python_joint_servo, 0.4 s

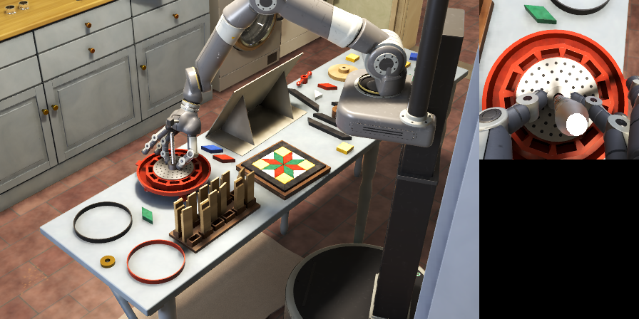R joints -13 57 -10 96 62 39 -45, 671 170 871, 18 42 -89, 94 -35 3, 29, tips 0 -28 175, 30 100 175, 0 24 178, -30 95 176. Torso joints 875. Base. Camera -11 1821 2147, 22 -78 -58, -96 -27 1
arm.servo_j([-0.234, 0.986, -0.182, 1.676, 1.081, 0.678, -0.791])
arm.gripper.move(0.029)
arm.move_thumb(0.000, -0.028, 0.175)
arm.move_index(0.030, 0.100, 0.175)
arm.move_middle(0.000, 0.024, 0.178)
arm.move_ring(-0.030, 0.095, 0.176)
torso.move(0.875)
base.move(0.000, 0.000, 0.000)

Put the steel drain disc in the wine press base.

arm.servo_j([-0.232, 0.989, -0.180, 1.675, 1.086, 0.674, -0.795])
arm.gripper.move(0.030)
arm.move_thumb(0.000, -0.030, 0.175)
arm.move_middle(0.000, 0.025, 0.178)
base.move(0.000, 0.000, -0.001)
